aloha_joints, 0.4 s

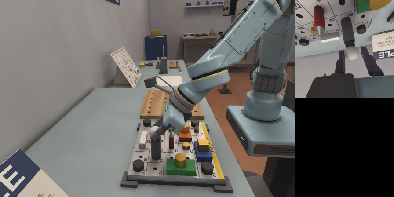R joints -66 35 -24 97 -45 31 -109, 526 399 98, 64 0 -76, -1 100 0, 37. Torso joints 464. Base. Camera 489 820 359, 13 -92 -38, -99 -12 -5
[-1.148, 0.613, -0.419, 1.701, -0.777, 0.536, -1.905, 0.51, 0.464, 0.000, 0.000, 0.000]

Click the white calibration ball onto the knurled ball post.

[-1.093, 0.552, -0.353, 1.667, -0.752, 0.632, -2.029, 0.50, 0.464, 0.000, 0.000, 0.000]
